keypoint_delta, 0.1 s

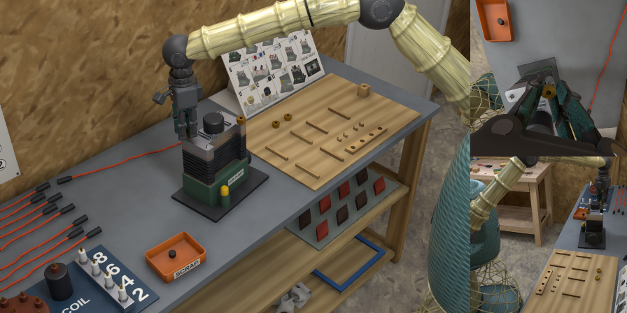R -143 958 1344, 0 100 0, -35 0 94, 22. Camera 1197, -1 62 79, 100 1 0

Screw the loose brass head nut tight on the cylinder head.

R499497499504501489495500511
